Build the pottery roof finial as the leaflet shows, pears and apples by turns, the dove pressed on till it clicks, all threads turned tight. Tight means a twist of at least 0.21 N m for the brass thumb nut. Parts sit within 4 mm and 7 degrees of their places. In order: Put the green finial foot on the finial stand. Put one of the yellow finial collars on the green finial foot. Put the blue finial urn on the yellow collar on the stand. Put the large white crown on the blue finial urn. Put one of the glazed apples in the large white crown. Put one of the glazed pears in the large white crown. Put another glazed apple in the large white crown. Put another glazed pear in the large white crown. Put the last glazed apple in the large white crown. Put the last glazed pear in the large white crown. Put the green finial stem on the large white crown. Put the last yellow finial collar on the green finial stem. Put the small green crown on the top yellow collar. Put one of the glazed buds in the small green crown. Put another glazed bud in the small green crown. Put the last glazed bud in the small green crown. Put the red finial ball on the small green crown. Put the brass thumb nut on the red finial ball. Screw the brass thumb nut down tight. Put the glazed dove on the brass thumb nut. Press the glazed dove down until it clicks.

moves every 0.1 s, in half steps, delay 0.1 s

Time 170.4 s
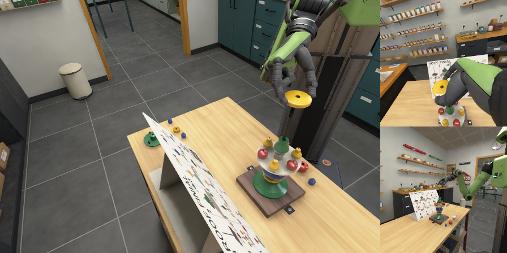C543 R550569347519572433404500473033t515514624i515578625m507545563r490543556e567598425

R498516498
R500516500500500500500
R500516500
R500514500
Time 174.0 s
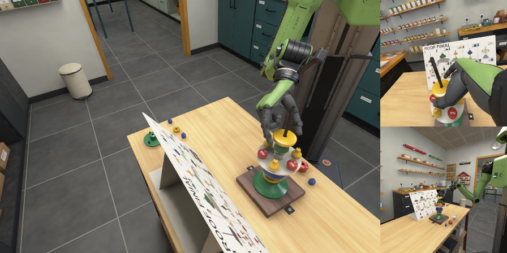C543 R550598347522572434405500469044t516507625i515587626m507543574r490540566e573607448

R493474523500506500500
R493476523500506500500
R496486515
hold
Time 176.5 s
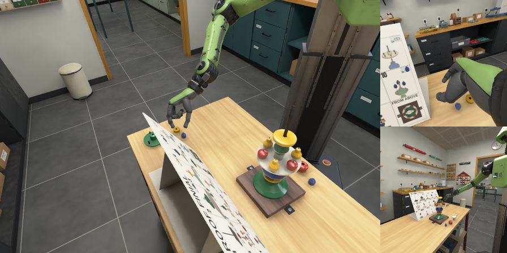C543 R476633401495575434400500507019t515523625i516570626m506543574r490540566e529565491

R423538566498506498500
R423538570496508501500
R429534569496508501500
R442528559496506503500
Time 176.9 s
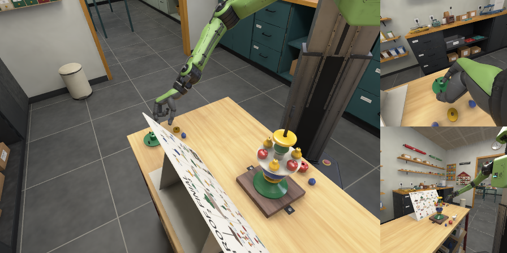C543 R459641415493573432401501512019t515523625i516570626m506543574r490540566e530567490

R460518542498506502500
R479510523
hold
hold
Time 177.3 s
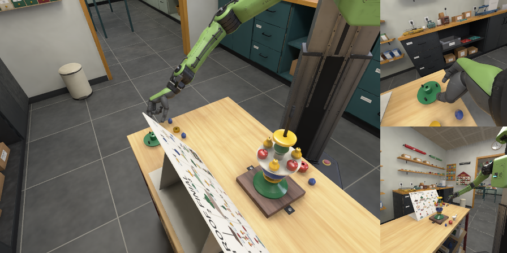C543 R452644423490572431401500515019t515523625i516570626m506543574r490540566e531570488

R500500498500500500500
hold
hold
hold
R500500486500508500500
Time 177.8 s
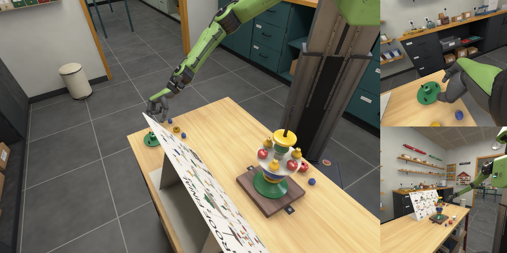C543 R452644423490572431401500515019t515523625i516570626m506543574r490540566e531571488

R498504472500516500500
R496510458500522500500
R493516451500522500500
R491524451500516500500
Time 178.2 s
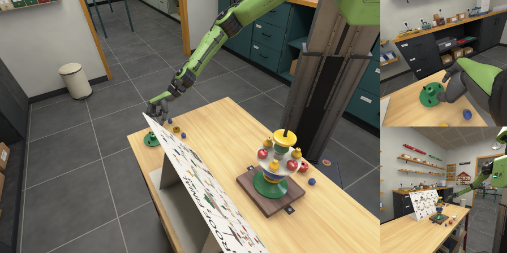C543 R451645418483572433403500525019t515523625i516570626m506543574r490540566e533575484

R490526459500508500500
R492522469500504500500
R493516479
R497510490
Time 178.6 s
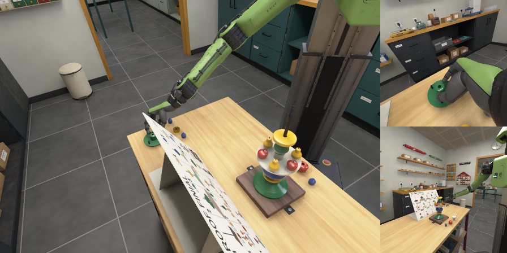C543 R449650409478572434405500532019t515523625i516570626m506543574r490540566e536583472

hold
hold
R500498500
hold
hold
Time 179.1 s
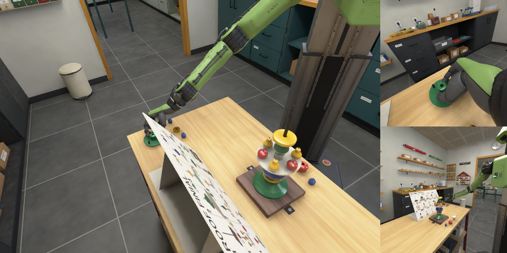C543 R448651408478572434405500532019t515523625i516570626m506543574r490540566e536584469

hold
R498498502
hold
R500500502
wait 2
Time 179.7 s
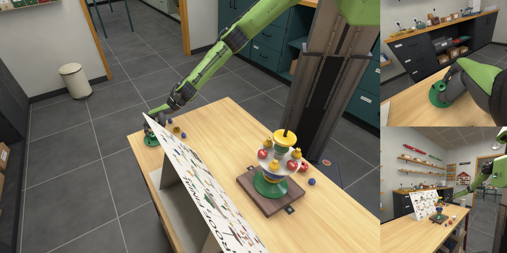C543 R448651408477572434405500532019t515523625i516570626m506543574r490540566e536584469

Rt500506500i500495500
R502500502
Rt500506500i500495500
Rt499500500i500495500
Rt500505499i500494499
Rt501513496i502487496m500500497r500500497
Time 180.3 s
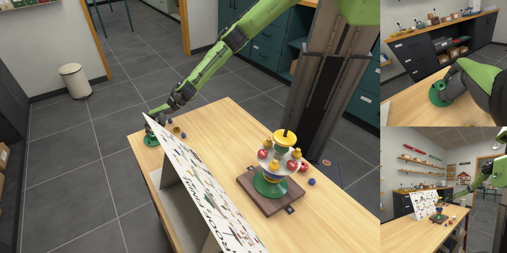C543 R448651408478572434405500532013t515527625i515566626m506543574r490540566e536584470

Rt502522493i503481493
Rt502522493i503481493m500500497r500500497
Rt502522493i503480493m500500497r500500497
Rm500500497
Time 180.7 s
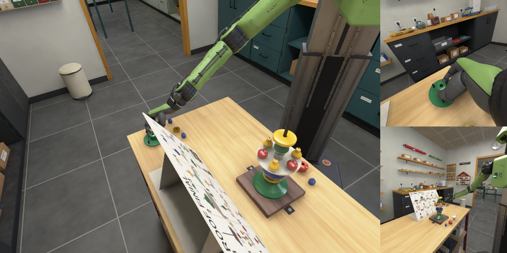C543 R448651408478572434405500532010t516529624i516564625m507544571r490540563e536584470

R502498498m500500497r500500497
R502496498m500500497r500501497
R500480498500502500500
R502458500500506500500m500500497r500501497
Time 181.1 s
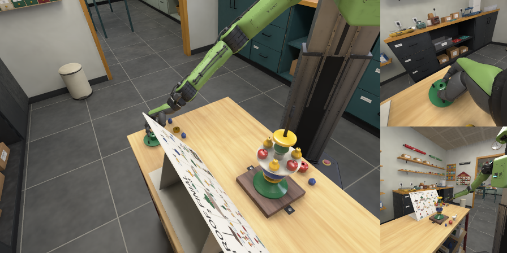C543 R449651408478572434405500533010t516529624i517564625m507544567r490541559e536584470

R512436496500506502500
R525424492500506502500m500500497r500501498
R546422481500504502500
R565426473502502502500
